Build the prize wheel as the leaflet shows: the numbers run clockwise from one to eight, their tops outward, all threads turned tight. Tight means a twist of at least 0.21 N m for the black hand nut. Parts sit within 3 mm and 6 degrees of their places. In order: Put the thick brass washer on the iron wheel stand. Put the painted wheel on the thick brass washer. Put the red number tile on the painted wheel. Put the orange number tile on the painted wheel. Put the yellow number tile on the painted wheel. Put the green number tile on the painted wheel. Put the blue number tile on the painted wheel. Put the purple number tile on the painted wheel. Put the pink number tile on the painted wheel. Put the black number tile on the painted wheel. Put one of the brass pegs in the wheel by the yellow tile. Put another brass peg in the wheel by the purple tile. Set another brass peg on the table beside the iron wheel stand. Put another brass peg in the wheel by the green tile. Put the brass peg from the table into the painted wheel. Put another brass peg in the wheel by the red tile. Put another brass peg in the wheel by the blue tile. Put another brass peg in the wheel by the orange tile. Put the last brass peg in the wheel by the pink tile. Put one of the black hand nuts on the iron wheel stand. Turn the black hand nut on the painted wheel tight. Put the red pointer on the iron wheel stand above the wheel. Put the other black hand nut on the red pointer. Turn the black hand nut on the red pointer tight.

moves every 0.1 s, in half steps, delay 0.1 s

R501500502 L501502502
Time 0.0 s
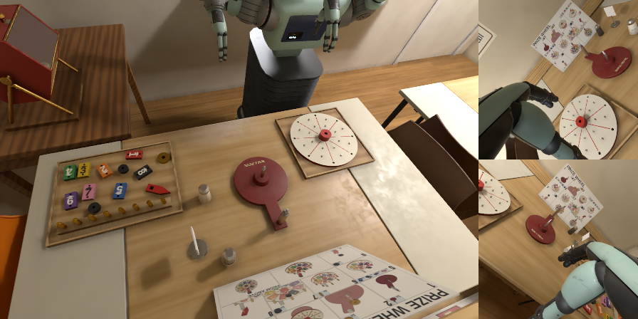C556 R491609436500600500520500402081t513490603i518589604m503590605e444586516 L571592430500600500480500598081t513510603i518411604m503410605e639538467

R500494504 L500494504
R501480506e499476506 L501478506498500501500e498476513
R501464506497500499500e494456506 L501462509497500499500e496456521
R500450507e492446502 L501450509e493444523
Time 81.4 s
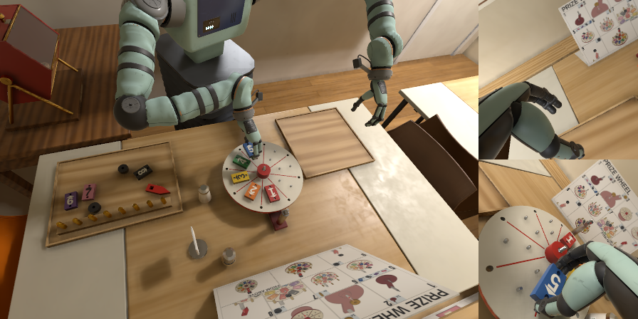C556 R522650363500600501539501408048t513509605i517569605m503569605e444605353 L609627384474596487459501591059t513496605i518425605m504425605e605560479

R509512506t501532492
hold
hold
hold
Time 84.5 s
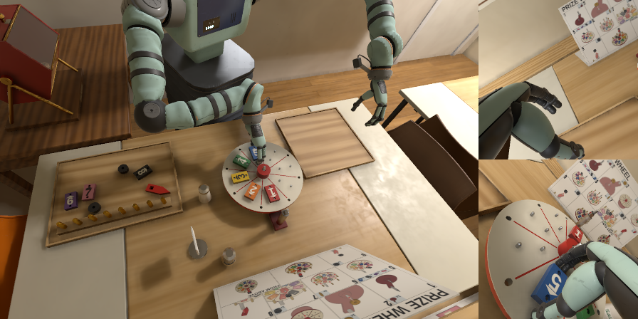C556 R525657364499600500530500404067t513499605i517578605m503579605e450610356 L609626384474596487459501591059t513496605i518425605m504425605e605560479

R498486501e506486494
R494468499500498500500m500499500
R478466495500486500500m500494500
R455474488500472500500
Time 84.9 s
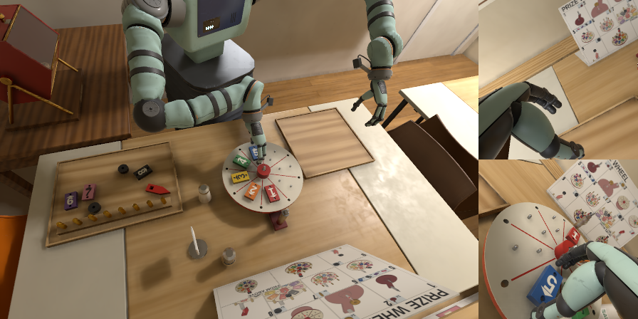C556 R525654364499600500530501405069t513500605i517578605m503585605e450607355 L609626384474596487459501591059t513496605i518425605m504425605e605560479

R425490478501456502500
R404500470503442501500m500498500
R393508467502432499500i501500500
R387512466502428499500
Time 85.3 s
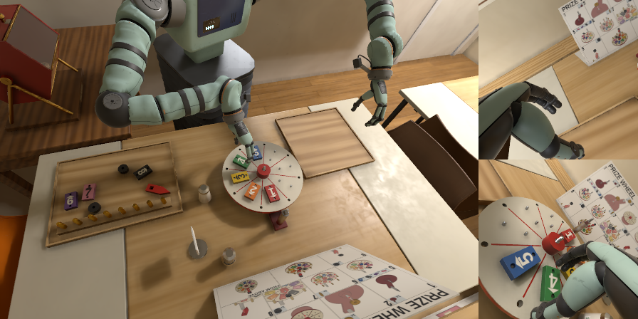C556 R510650360498600501558501419066t513500605i517578605m503579605e427599352 L609626384474596487459501591059t513496605i518425605m504425605e605560480

R386512467503426501500
R390510469502430499500
R411508473502444499500e442404531
R433506478502458499500e474426518
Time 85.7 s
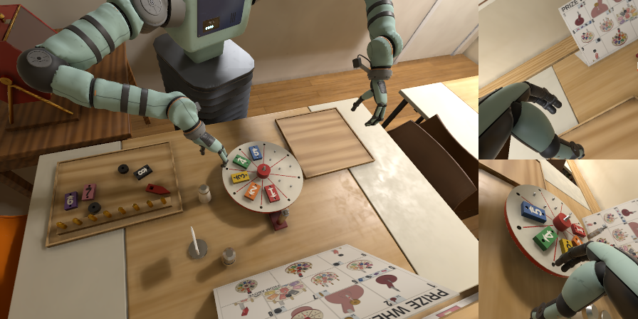C556 R486653353498600500592502461066t513500605i518578605m503578605e398578359 L609626384474596487459501591059t513496605i518425605m504425605e605560480

R442506482502464499500e485448514 Le500500500
R442508482502466499500
R441508480500466500500
R444506481500464500500
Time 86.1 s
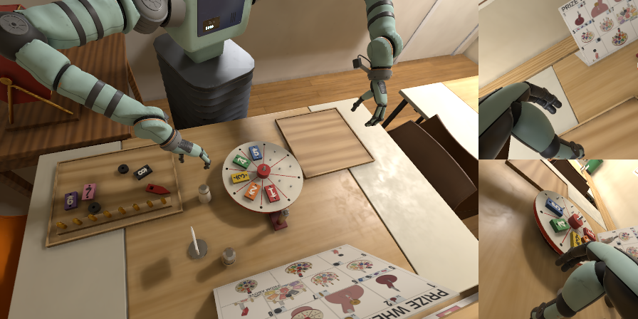C556 R473654348499600501599501489066t513500605i518578605m503578605e394565363 L609627384474596487459501591059t513496605i518425605m504425605e605560479

R443506484500462500500
R440506483500458500500
R420510477502446499500
R399510470502434499500
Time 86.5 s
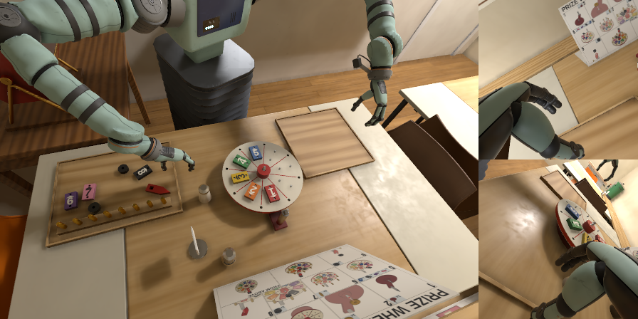C556 R460655344499600500598501518066t513500605i518578605m503578605e390564366 L609626384474596487459501591059t513496605i518425605m504425605e605560479

R391510468502430499500
R387512469501428502500e496536498
R386514467499426503500e497546495
R386514467499428503500e505546492
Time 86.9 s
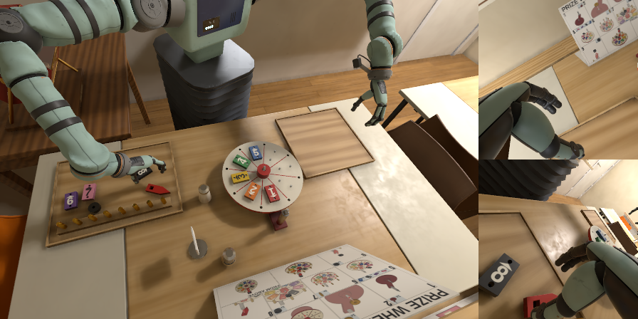C556 R437657337500600500577500564066t513500605i518578605m503578605e389568366 L609626384474596487459501591059t513496605i518425605m504425605e605560479

R387512466499428503500
R386512467499426503500
R386512467500426504500
R387512466500428504500
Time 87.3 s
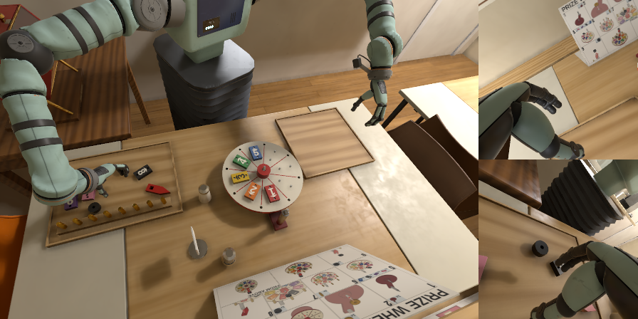C556 R412659329502600500532500595066t513500605i518578605m503578605e391577364 L609626384474596487459501591059t513496605i518425605m504425605e605560479

R390512467498430504500
R398512471498434504500
R418510478499446506500
R441506485499462506500
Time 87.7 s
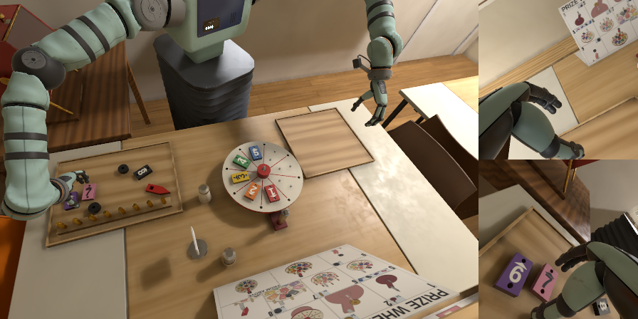C556 R389661322502600500481500598066t513500605i518578605m503578605e393584363 L609626384474596487459501591059t513496605i518425605m504425605e605560479

R469504491498480504500
hold
R498502501499498503500
hold
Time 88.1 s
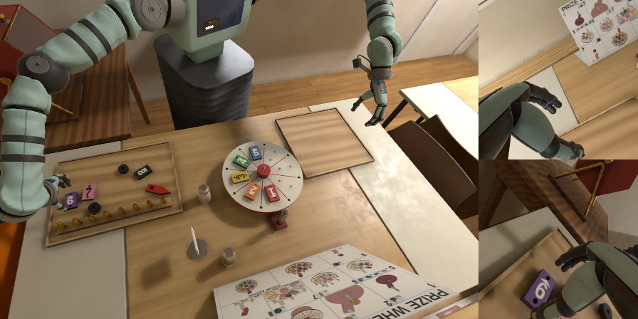C556 R381662320501600500464500593066t513500605i518578605m503578605e394586363 L609626384474596487459501591059t513496605i518425605m504425605e605560479

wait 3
R501500502
hold
hold
R501516502
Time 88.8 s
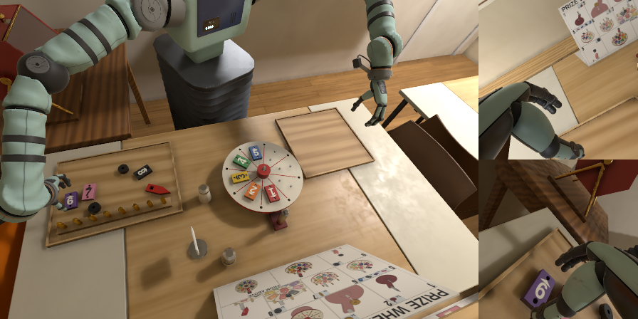C556 R381662320500600500464500593066t513500605i518578605m503578605e394586363 L609626384474596487459501591059t513496605i518425605m504425605e605560479

R501530502
R499532503
R499528503
R499518503
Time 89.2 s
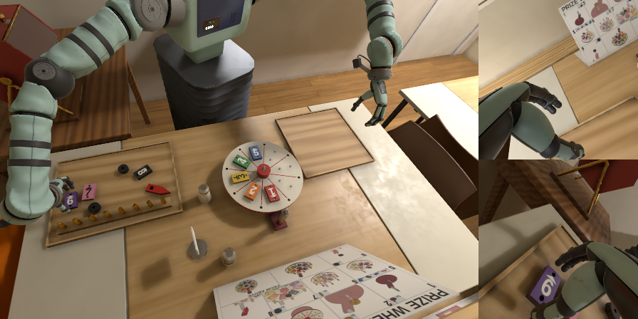C556 R381667320500600501464499593066t513500605i518578605m503578605e396590362 L609626384474596487459501591059t513496605i518425605m504425605e605560479

hold
hold
hold
Rt500504500i500495500m500495500
hold
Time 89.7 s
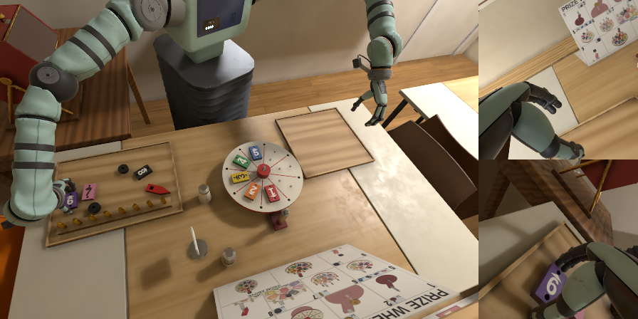C556 R381669320500600500464500593066t513500605i518578605m503578605e397592362 L609626384474596487459501591059t513496605i518425605m504425605e605560479

Rt500504500m500495500
Rt500504500i500495500m500495500
Rt500504500m500495500
Rt500504500i500495500m500495500
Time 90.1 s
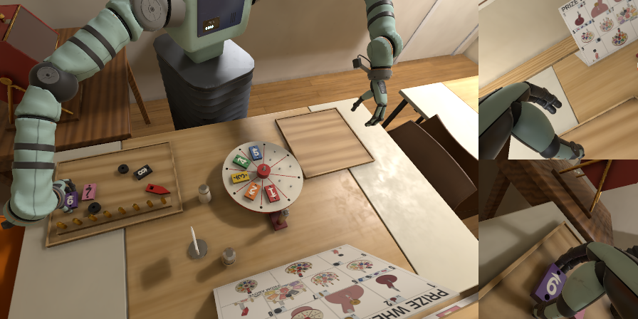C556 R381669320500600500464500593056t513504605i518572605m503573605e397592362 L609626384474596487459501591059t513496605i518425605m504425605e605560479

Rt500499500i500495500m500495500
Rt500505500i500497500m500499500
Rt501518499i499491499m500496499
Rt502530495i499485497m500493498
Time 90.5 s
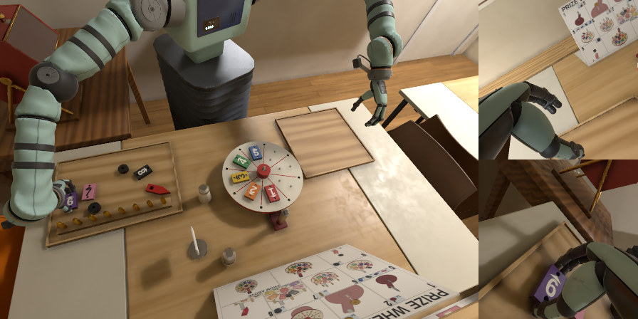C556 R381669320500600500464500593052t513504605i518568606m503568605e397592362 L609626384474596487459501591059t513496605i518425605m504425605e605560479

Rt502531494i499482497m500491498
Rt502531493i500480496m500488497
Ri500479496
hold
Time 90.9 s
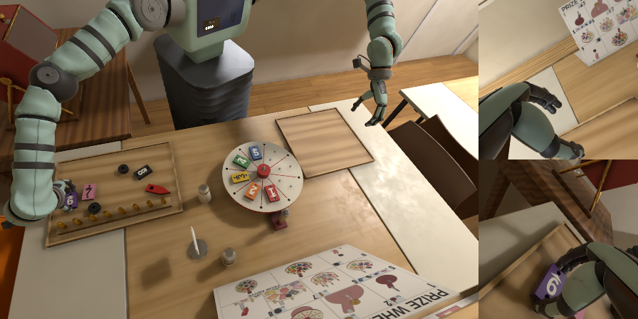C556 R381669320500600500464500593048t513508605i518569605m503569605e397592362 L609626384474596487459501591059t513496605i518425605m504425605e605560479

hold
R500492500
R503482501
R513468506500502500500
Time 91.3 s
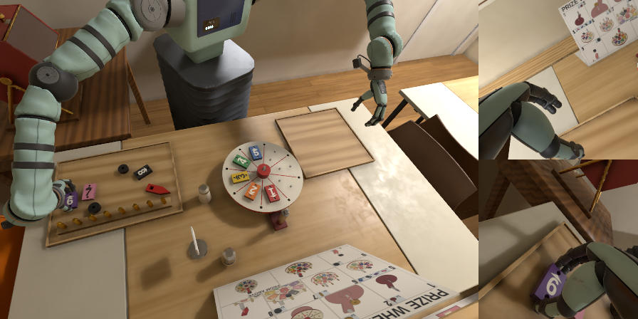C556 R381668320500600501464499593048t513508605i518568605m503569605e396592362 L609626384474596487459501591059t513496605i518425605m504425605e605560479

R528458511500504500500
R555460518499508498500
R582470522499514498500
R602480529502516499500
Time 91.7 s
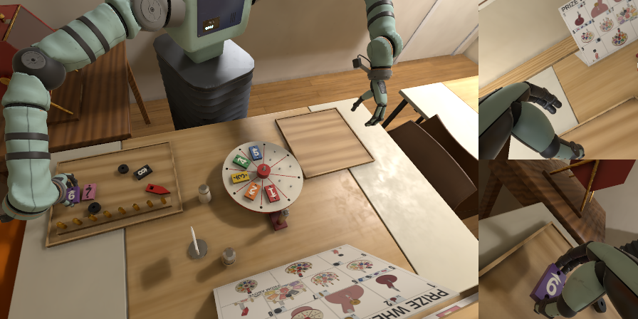C556 R388660322500600500467500594048t513508605i518568605m503569605e392583363 L609626384474596487459501591059t513496605i518425605m504425605e605560479

R614488533502518499500e509478492
R617492534501520497500
R618492535501520497500
R618492535501518497500
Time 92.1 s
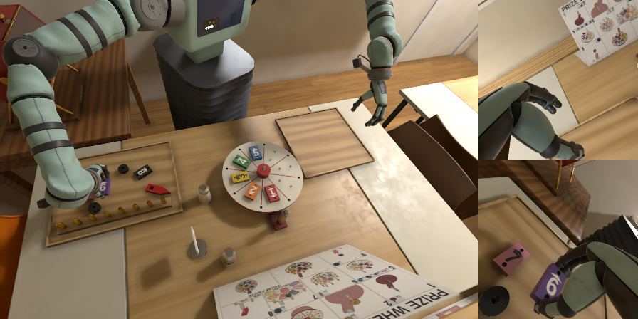C556 R411657328500600500479500598048t513508605i518568605m503569605e393578362 L609626384474596487459501591059t513496605i518425605m504425605e605560479

R620492534501518497500
R621492533501520497500
R620492534502520499500
R620492534502520499500
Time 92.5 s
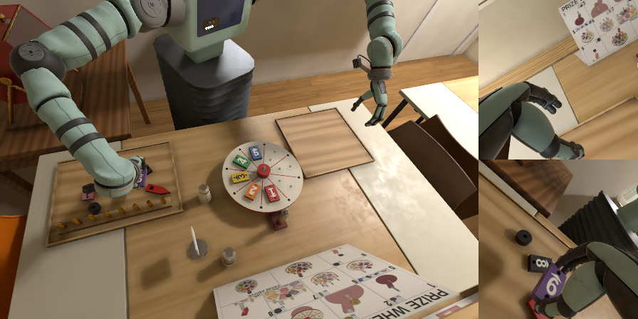C556 R437655335500600499493501600048t513508605i518568605m503569605e398580359 L609626384474596487459501591059t513496605i518425605m504425605e605560479

R619492533501518497500
R619492533501518497500
R621492536499520498500e556520477
R623492535499520498500
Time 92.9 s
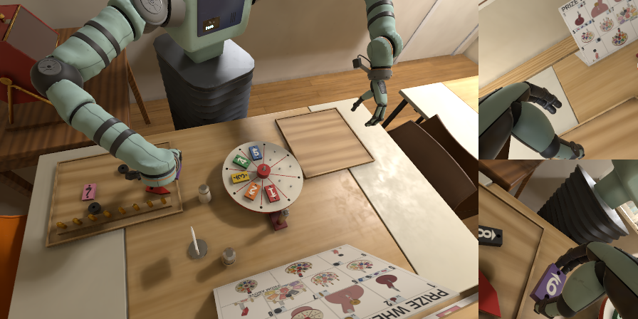C556 R463653342500600500506500600048t513508605i518568605m503569605e407585355 L609626384474596487459501591059t513496605i518425605m504425605e605560479

R620492534501518497500
R620492534501518497500t501531493m501488498
R620492534499520498500
R620492534498520497500
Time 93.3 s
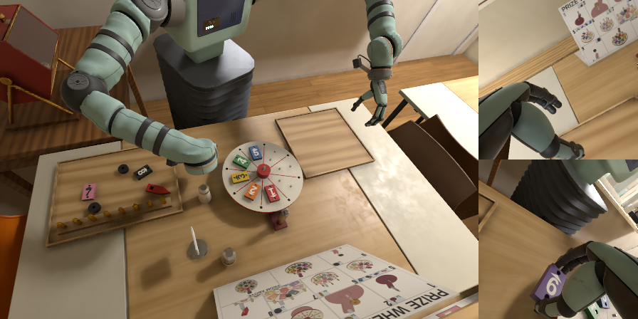C556 R489651349500600500520500598048t513508605i518568605m503569605e422590350 L609626384474596487459501591059t513496605i518425605m504425605e605560479

R620492534500518496500
R619490533501518497500
R619492533499520498500
R614498533499520498500e590504508
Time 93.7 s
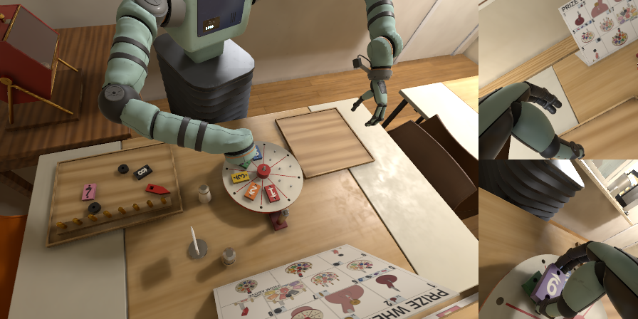C556 R515649356500600500533500594048t512508604i519568605m504569605e440594349 L609626384474596487459501591059t513496605i518425605m504425605e605560479

R604504532498516497500
R580520523498512497500
R553532517499510498500
R527522509
